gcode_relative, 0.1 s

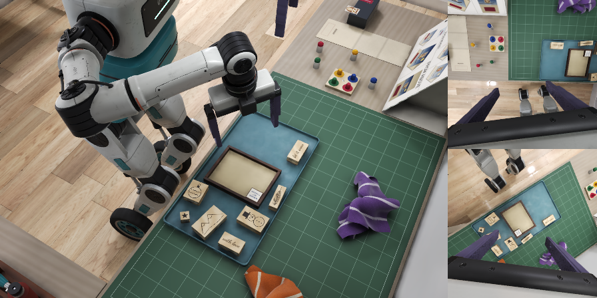R 485 -277 1071, 6 14 -99, 77 63 14, 128. L 470 102 1119, 0 0 -100, 0 -100 0, 128. Camera 667 -908 1865, -21 56 -80, 94 35 0

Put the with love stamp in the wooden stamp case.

T1 G91 G1 X10.9 Y-28.1 Z-22.4 A-0.3 B1.3 C-8.1 S128.0
